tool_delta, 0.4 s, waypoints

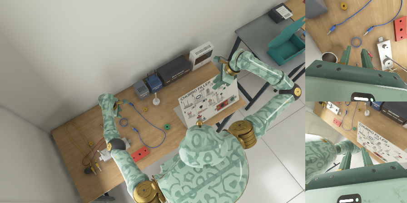R 258 1141 557, -41 90 -13, 18 22 96, 32. L -282 1465 527, 19 98 -2, -2 -1 -100, 32. Base. Camera 1624, -5 92 38, 100 5 0

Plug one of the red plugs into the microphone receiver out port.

R500499499500500499500 L498505492503501487520 B500500500
